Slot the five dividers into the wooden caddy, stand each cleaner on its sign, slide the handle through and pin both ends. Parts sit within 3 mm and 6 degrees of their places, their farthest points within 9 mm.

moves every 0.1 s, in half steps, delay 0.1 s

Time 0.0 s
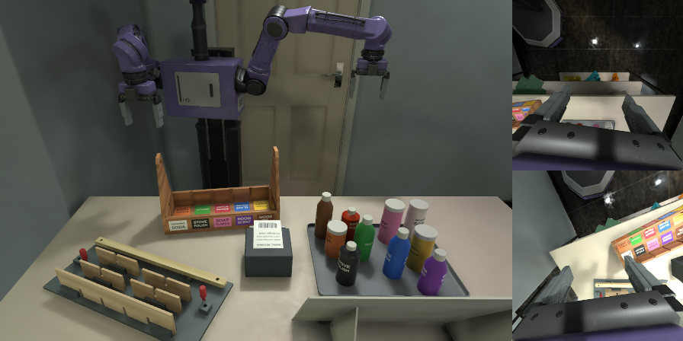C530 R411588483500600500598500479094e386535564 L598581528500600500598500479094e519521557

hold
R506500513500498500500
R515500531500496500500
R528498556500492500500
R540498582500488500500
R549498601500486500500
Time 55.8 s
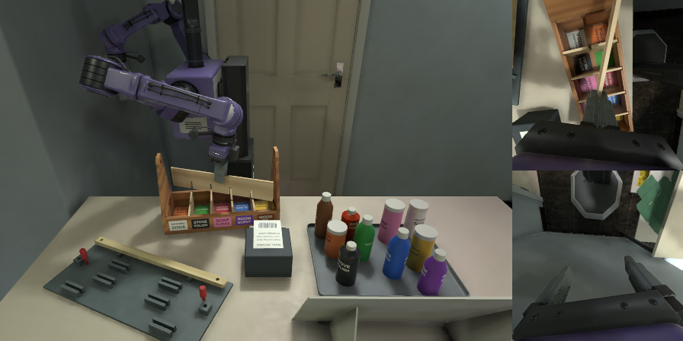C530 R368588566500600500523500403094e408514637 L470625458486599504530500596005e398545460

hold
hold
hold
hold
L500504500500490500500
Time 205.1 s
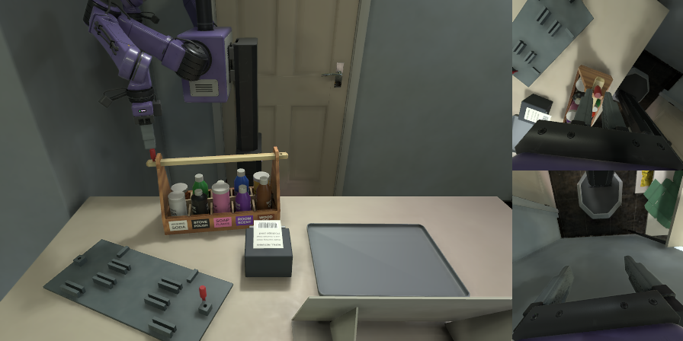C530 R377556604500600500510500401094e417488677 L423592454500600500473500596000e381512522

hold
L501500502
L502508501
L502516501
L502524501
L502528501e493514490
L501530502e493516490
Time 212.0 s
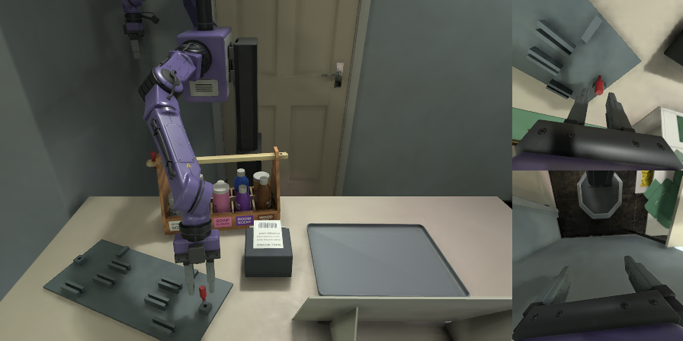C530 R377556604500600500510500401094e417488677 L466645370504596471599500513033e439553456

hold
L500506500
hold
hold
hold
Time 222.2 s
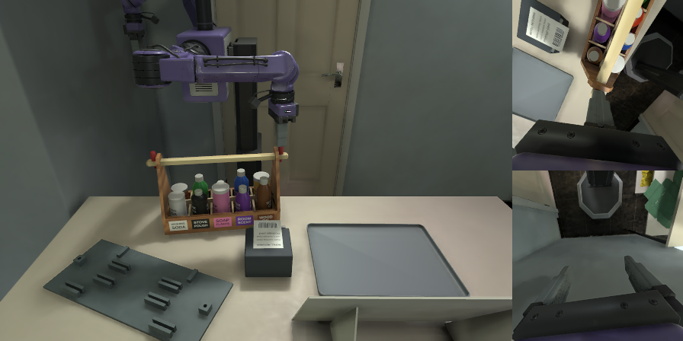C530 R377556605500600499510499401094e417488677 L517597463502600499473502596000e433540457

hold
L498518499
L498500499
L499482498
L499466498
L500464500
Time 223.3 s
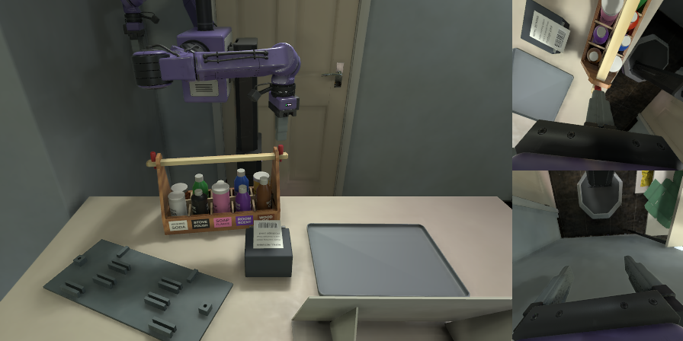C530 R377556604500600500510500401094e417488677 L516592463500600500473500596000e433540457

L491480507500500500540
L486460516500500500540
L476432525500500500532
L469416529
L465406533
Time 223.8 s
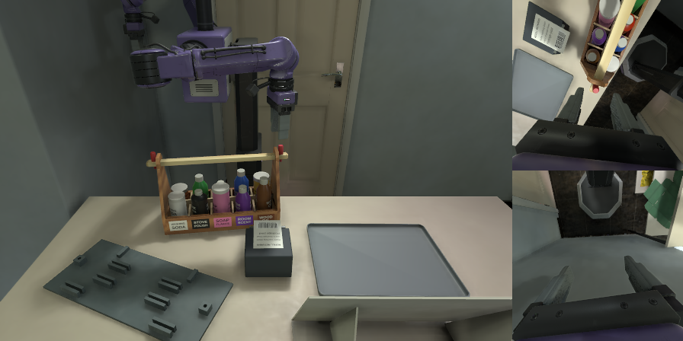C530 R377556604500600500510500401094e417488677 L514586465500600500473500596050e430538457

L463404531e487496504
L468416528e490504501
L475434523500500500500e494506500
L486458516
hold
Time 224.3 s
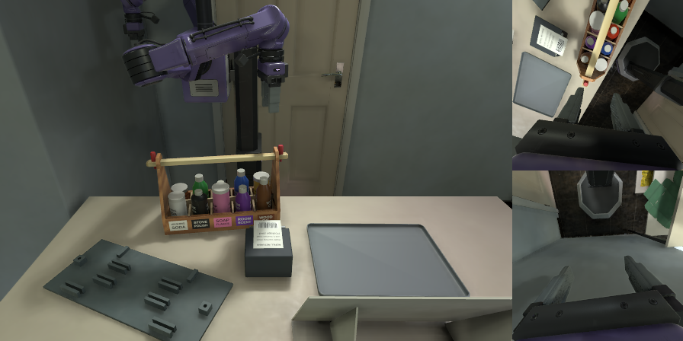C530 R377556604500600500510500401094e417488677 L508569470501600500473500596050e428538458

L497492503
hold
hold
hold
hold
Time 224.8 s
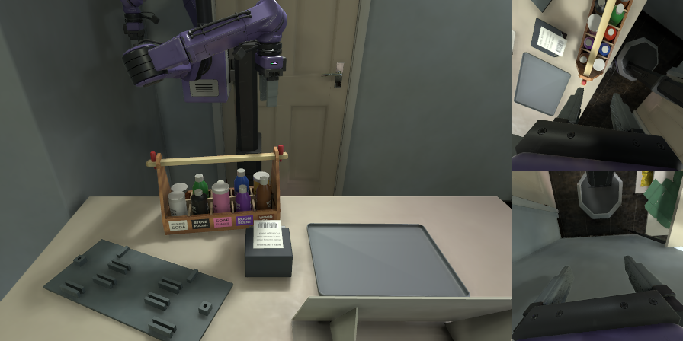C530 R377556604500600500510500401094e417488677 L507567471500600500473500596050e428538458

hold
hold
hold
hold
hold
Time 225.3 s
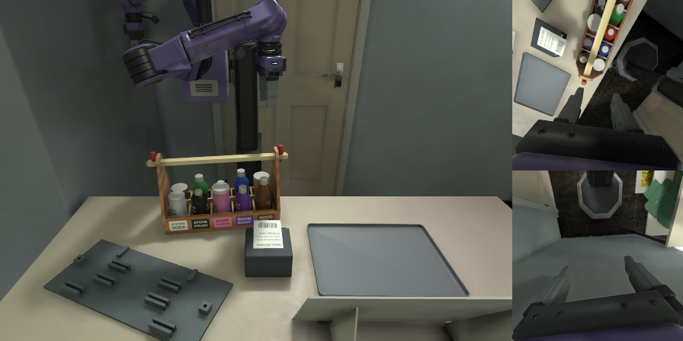C530 R377556604500600500510500401094e417488677 L507567471500600500473500596050e428538458

done
